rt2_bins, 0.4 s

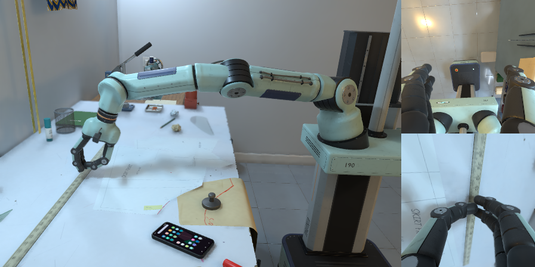R 238 -1044 39, 0 -35 -94, -1 -94 35, 0, tips 0 9 166, 15 21 178, -15 21 178. L 527 -73 295, 0 0 -100, 0 -100 0, 152, tips 0 92 177, 15 -91 178, -15 -91 178. Camera 1205 -692 526, -94 0 -35, -1 100 4

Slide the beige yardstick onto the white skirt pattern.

0 133 130 129 128 128 128 255 128 128 128 128 128 128 128 128 128 128 128 128 128 128 128 0 128 128 128 128 128 128 128 128 128
